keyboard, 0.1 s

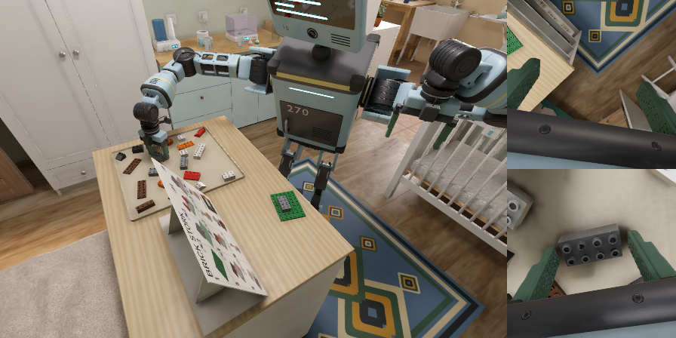R -409 714 880, 0 100 0, 92 0 -40, 78. L 441 397 573, 0 100 0, 89 0 -45, 110. Base. Camera 1583, 1 67 74, 100 -2 0

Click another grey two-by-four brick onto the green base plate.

R> f1
